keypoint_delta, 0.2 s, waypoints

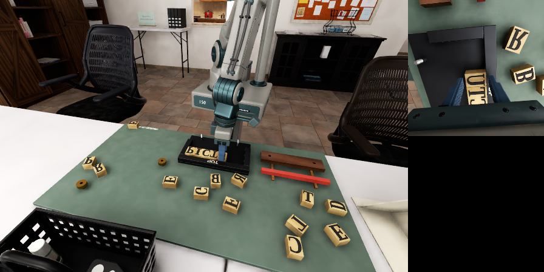R 71 416 496, 0 100 0, -24 0 -97, 48. Base. Camera 476, 1 57 82, 100 -1 0

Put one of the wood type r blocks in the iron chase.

R505474488490499503509499499 B500500500
